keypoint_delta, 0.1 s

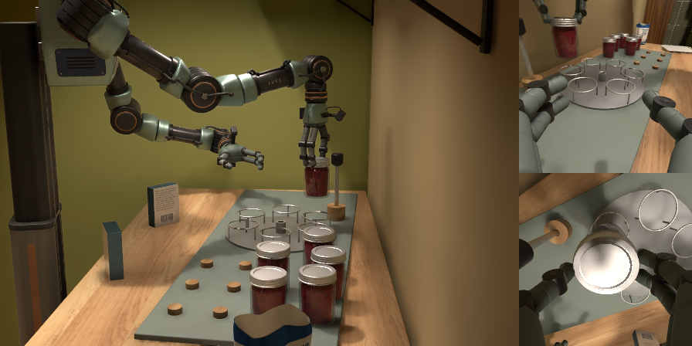R 148 379 1784, 1 100 -2, -50 -1 -87, 63, tips 0 -41 145, 12 40 147, -12 39 146. L -48 440 1984, 34 12 -93, -94 0 -34, 79, tips 0 49 146, 12 -47 146, -12 -47 147. Base. Camera 587, 0 23 97, 100 1 0

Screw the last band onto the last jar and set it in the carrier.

R508504495492499487506500514t500528493i500476496m500477496 L508501496495501498503502501t500500500i500500500m500499500 B500500499
